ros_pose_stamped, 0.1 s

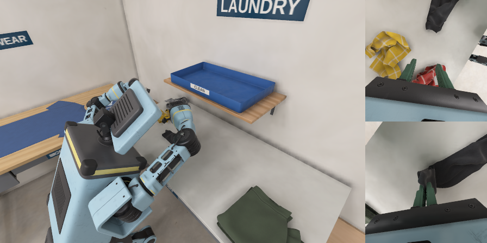R 533 24 120, -4 -13 -99, 31 94 -13, 5. L 504 397 162, 11 -33 -94, -94 -33 0, 50. Base. Camera 55 -672 860, 47 65 -59, 79 -62 -6
right_pose: {position: {x: 0.5327, y: 0.0239, z: 0.1197}, orientation: {x: -0.158, y: -0.985, z: 0.066, w: 0.008}}
right_gripper: {position: 0.0049}
left_pose: {position: {x: 0.5041, y: 0.3966, z: 0.1621}, orientation: {x: 0.803, y: -0.569, z: 0.142, w: 0.101}}
left_gripper: {position: 0.0496}
base: {forward: 0.0000, left: 0.0000, turn_left: 0.000}

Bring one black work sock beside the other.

right_pose: {position: {x: 0.5326, y: 0.0240, z: 0.1196}, orientation: {x: -0.158, y: -0.985, z: 0.066, w: 0.008}}
right_gripper: {position: 0.0000}
base: {forward: 0.0005, left: 0.0038, turn_left: 0.000}
